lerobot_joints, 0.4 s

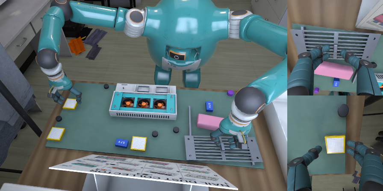R joints 97 111 -69 102 -74 83 -73, 448 -487 839, -1 1 -100, -3 -100 -1, 65, tips 0 -44 145, 12 38 147, -12 39 147. L joints 130 56 -89 79 -74 87 -37, 603 147 865, 0 0 -100, 6 -100 0, 26, tips 0 22 145, 12 -21 147, -12 -21 147. Torso joints 322. Base. Camera 966 -76 1519, -64 -10 -76, -11 99 -3
{"right_j1.pos": 96.7, "right_j2.pos": 111.1, "right_j3.pos": -69.3, "right_j4.pos": 101.8, "right_j5.pos": -74.1, "right_j6.pos": 83.0, "right_j7.pos": -72.8, "right_grip.pos": 52, "right_thumb_x.pos": 0.0, "right_thumb_y.pos": -43.5, "right_thumb_z.pos": 145.4, "right_index_x.pos": 11.5, "right_index_y.pos": 38.3, "right_index_z.pos": 146.6, "right_middle_x.pos": -11.5, "right_middle_y.pos": 38.9, "right_middle_z.pos": 146.7, "left_j1.pos": 130.2, "left_j2.pos": 56.4, "left_j3.pos": -89.2, "left_j4.pos": 78.9, "left_j5.pos": -74.1, "left_j6.pos": 87.2, "left_j7.pos": -36.8, "left_grip.pos": 21, "left_thumb_x.pos": 0.0, "left_thumb_y.pos": 22.0, "left_thumb_z.pos": 145.3, "left_index_x.pos": 11.5, "left_index_y.pos": -21.1, "left_index_z.pos": 146.6, "left_middle_x.pos": -11.5, "left_middle_y.pos": -21.3, "left_middle_z.pos": 146.7, "t1.pos": 321.8, "forward.pos": 0.0, "left.pos": 0.0, "turn_left.pos": 0.0}

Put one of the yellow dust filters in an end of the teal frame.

{"right_j1.pos": 95.1, "right_j2.pos": 111.1, "right_j3.pos": -70.2, "right_j4.pos": 102.9, "right_j5.pos": -75.2, "right_j6.pos": 79.9, "right_j7.pos": -72.1, "right_grip.pos": 32, "right_thumb_x.pos": 0.0, "right_thumb_y.pos": -35.4, "right_thumb_z.pos": 145.4, "right_index_x.pos": 11.5, "right_index_y.pos": 30.6, "right_index_z.pos": 146.6, "right_middle_x.pos": -11.5, "right_middle_y.pos": 31.1, "right_middle_z.pos": 146.7, "left_j1.pos": 130.2, "left_j2.pos": 56.4, "left_j3.pos": -89.2, "left_j4.pos": 78.9, "left_j5.pos": -74.1, "left_j6.pos": 87.2, "left_j7.pos": -36.8, "left_grip.pos": 21, "left_thumb_x.pos": 0.0, "left_thumb_y.pos": 22.4, "left_thumb_z.pos": 146.0, "left_index_x.pos": 11.5, "left_index_y.pos": -20.9, "left_index_z.pos": 146.9, "left_middle_x.pos": -11.5, "left_middle_y.pos": -21.5, "left_middle_z.pos": 147.0, "t1.pos": 321.7, "forward.pos": -0.1, "left.pos": 0.0, "turn_left.pos": 0.0}
